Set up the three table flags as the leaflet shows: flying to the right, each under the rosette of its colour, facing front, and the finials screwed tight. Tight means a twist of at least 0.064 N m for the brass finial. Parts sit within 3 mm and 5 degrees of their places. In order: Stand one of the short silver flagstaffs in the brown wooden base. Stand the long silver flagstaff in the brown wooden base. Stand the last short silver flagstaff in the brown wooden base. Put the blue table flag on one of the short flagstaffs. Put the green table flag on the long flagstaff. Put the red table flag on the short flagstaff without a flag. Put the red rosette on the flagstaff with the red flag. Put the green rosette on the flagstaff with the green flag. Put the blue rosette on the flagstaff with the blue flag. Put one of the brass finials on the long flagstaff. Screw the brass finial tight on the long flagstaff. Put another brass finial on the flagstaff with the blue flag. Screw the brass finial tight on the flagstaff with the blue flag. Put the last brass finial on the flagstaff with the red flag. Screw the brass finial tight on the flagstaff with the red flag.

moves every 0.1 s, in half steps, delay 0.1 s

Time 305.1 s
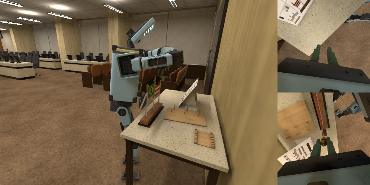C518 R553567562500600500410500543020e566519486 L587565655500600500400500490024e520520691

hold
hold
hold
hold
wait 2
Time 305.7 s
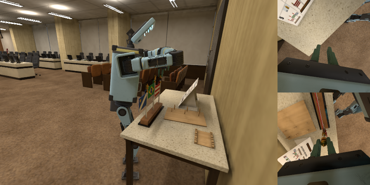C518 R553568562500600501410500543020e566519486 L587565655500600500400500490024e520520691

R504498500
R506498500
hold
hold
R500498500
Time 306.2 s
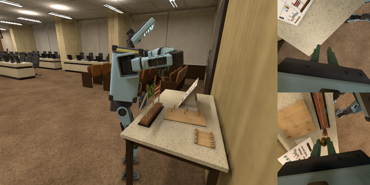C518 R554567562500600501410500543020e566519486 L587565655500600500400500490024e520520691

hold
R496504496
R490512490
R490516490
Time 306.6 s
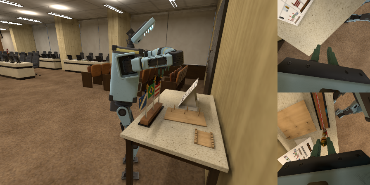C518 R553569561500600501410500543020e566520485 L587565655500600500400500490024e520520691

R496512496
R502510502
R502508504
R502508502
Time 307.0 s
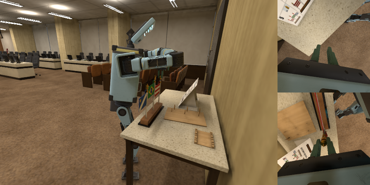C518 R553571561500600501410500543020e566521485 L587565655500600500400500490024e520520691

R504508502
R502506502
hold
R500500500
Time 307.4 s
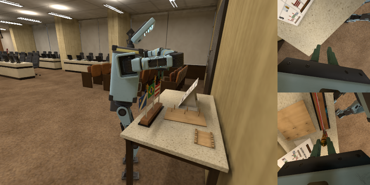C518 R553572561500600501410500543020e566522485 L587565655500600500400500490024e520520691

hold
hold
R502504502
R502506502
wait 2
R500500500
